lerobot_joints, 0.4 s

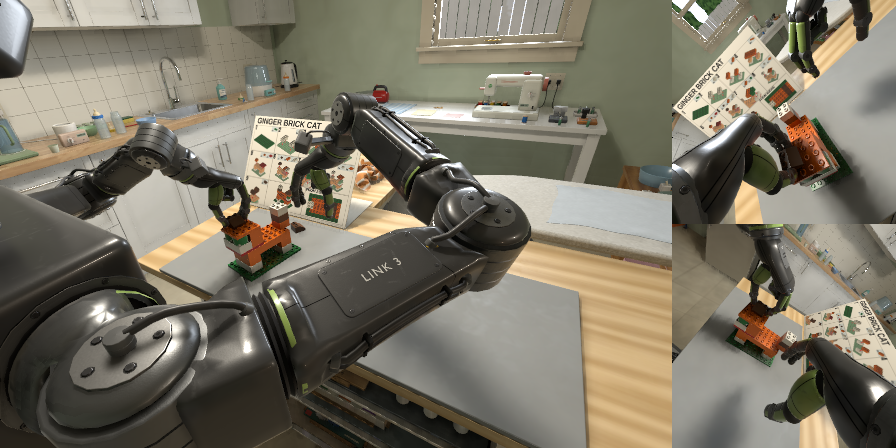R joints 91 32 -74 90 104 -72 -19, 489 -38 178, -2 0 -100, 21 98 -1, 74, tips 15 4 125, 23 93 126, 6 94 125, -10 40 66, -21 39 60. L joints 69 45 -53 133 55 -102 63, 421 140 144, 3 -1 -100, -99 14 -3, 28, tips 13 -23 124, 23 -65 126, 5 -66 125, -10 -43 56, -22 -42 51. Torso joints 374. Base. Camera 0 -407 490, 72 47 -51, 52 -86 -6
{"right_j1.pos": 91.0, "right_j2.pos": 32.2, "right_j3.pos": -74.3, "right_j4.pos": 90.4, "right_j5.pos": 103.8, "right_j6.pos": -71.7, "right_j7.pos": -19.4, "right_grip.pos": 77, "right_thumb_x.pos": 15.5, "right_thumb_y.pos": 4.5, "right_thumb_z.pos": 124.7, "right_index_x.pos": 23.4, "right_index_y.pos": 93.0, "right_index_z.pos": 125.5, "right_middle_x.pos": 6.2, "right_middle_y.pos": 93.8, "right_middle_z.pos": 125.1, "right_ring_x.pos": -9.7, "right_ring_y.pos": 40.2, "right_ring_z.pos": 66.2, "right_little_x.pos": -21.5, "right_little_y.pos": 39.4, "right_little_z.pos": 59.9, "left_j1.pos": 68.8, "left_j2.pos": 44.6, "left_j3.pos": -53.1, "left_j4.pos": 133.0, "left_j5.pos": 54.9, "left_j6.pos": -101.7, "left_j7.pos": 63.2, "left_grip.pos": 29, "left_thumb_x.pos": 13.2, "left_thumb_y.pos": -22.5, "left_thumb_z.pos": 124.1, "left_index_x.pos": 23.2, "left_index_y.pos": -65.5, "left_index_z.pos": 126.0, "left_middle_x.pos": 5.5, "left_middle_y.pos": -66.1, "left_middle_z.pos": 125.4, "left_ring_x.pos": -9.9, "left_ring_y.pos": -43.1, "left_ring_z.pos": 56.1, "left_little_x.pos": -21.7, "left_little_y.pos": -41.7, "left_little_z.pos": 51.3, "t1.pos": 374.2, "forward.pos": 0.0, "left.pos": 0.0, "turn_left.pos": 0.0}

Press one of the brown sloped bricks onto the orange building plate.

{"right_j1.pos": 91.0, "right_j2.pos": 18.2, "right_j3.pos": -77.8, "right_j4.pos": 74.1, "right_j5.pos": 98.9, "right_j6.pos": -66.6, "right_j7.pos": -17.4, "right_grip.pos": 50, "right_thumb_x.pos": 15.4, "right_thumb_y.pos": 16.0, "right_thumb_z.pos": 124.6, "right_index_x.pos": 23.4, "right_index_y.pos": 76.5, "right_index_z.pos": 125.7, "right_middle_x.pos": 6.2, "right_middle_y.pos": 81.5, "right_middle_z.pos": 125.2, "right_ring_x.pos": -9.7, "right_ring_y.pos": 40.2, "right_ring_z.pos": 66.2, "right_little_x.pos": -21.3, "right_little_y.pos": 39.5, "right_little_z.pos": 59.9, "left_j1.pos": 71.3, "left_j2.pos": 44.8, "left_j3.pos": -53.0, "left_j4.pos": 133.1, "left_j5.pos": 57.2, "left_j6.pos": -102.3, "left_j7.pos": 63.7, "left_grip.pos": 50, "left_thumb_x.pos": 15.4, "left_thumb_y.pos": -14.5, "left_thumb_z.pos": 124.0, "left_index_x.pos": 23.1, "left_index_y.pos": -77.7, "left_index_z.pos": 124.8, "left_middle_x.pos": 6.5, "left_middle_y.pos": -76.7, "left_middle_z.pos": 125.3, "left_ring_x.pos": -9.9, "left_ring_y.pos": -39.9, "left_ring_z.pos": 61.5, "left_little_x.pos": -20.8, "left_little_y.pos": -39.5, "left_little_z.pos": 56.5, "t1.pos": 374.2, "forward.pos": 0.0, "left.pos": 0.1, "turn_left.pos": 0.0}
